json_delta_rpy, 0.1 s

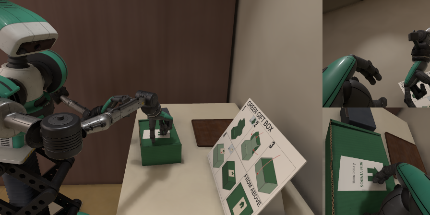R 571 5 106, -1 -4 -100, 51 86 -5, 63, tips 15 9 125, 23 84 126, 9 90 125, -10 40 66, -22 39 59. L 437 124 173, 90 -39 -17, -20 -3 -98, 33, tips 15 -23 124, 24 -71 125, 6 -70 125, -10 -40 66, -22 -39 59. Base. Camera 582 -920 626, 0 92 -39, 100 -1 -1

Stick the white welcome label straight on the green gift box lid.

{"right": {"position": {"x": 3.4, "y": -0.4, "z": 0.1}, "grip": 0.59, "middle": {"middle_x": 0.0, "middle_y": -1.8, "middle_z": -0.4}}}
